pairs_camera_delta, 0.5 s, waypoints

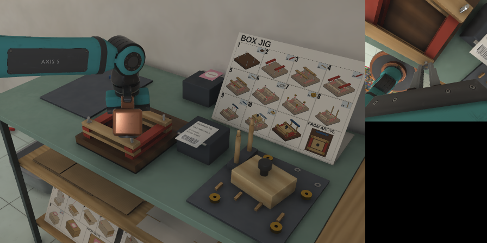R -142 26 1100, 1 84 54, 99 -8 12, 14. Base. Camera 730, -1 -84 -54

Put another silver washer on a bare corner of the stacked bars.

position x=+0 y=+6 z=+5 grip=-14 | base forward=+0 left=+0 turn_left=+0.0
